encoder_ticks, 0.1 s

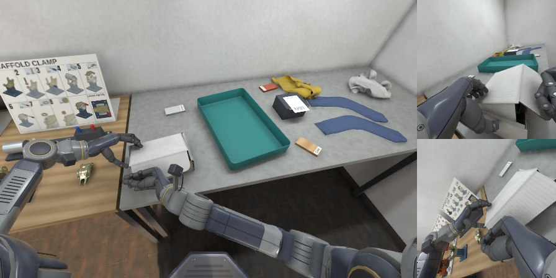R joints 11 18 -80 102 -9 -35 135, 346 238 136, -4 100 -7, 92 1 -40, 0, tips 14 41 124, 22 49 125, 4 53 125, -12 51 121, -28 53 110. L joints 87 57 -87 86 113 -60 -40, 465 276 92, 1 -56 -83, -84 45 -31, 69, tips 15 -5 125, 21 -89 126, 4 -89 126, -13 -89 122, -27 -90 109. Torso joints 557. Base. Head 0 50. Camera 109 2 613, 64 0 -77, 0 -100 0
2174,2254,1139,3206,1947,1646,3581,0,14,41,124,22,49,125,4,53,125,-12,51,121,-28,53,110,3033,2695,1053,3028,3338,1362,1591,69,15,-5,125,21,-89,126,4,-89,126,-13,-89,122,-27,-90,109,557,0,0,2048,2047,2621

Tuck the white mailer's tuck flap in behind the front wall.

2174,2254,1139,3204,1947,1648,3581,0,15,45,123,22,49,125,4,54,124,-13,51,122,-28,53,110,3034,2694,1052,3027,3337,1362,1591,68,15,-5,125,21,-89,126,4,-88,125,-13,-89,122,-28,-91,109,557,0,0,2048,2047,2621
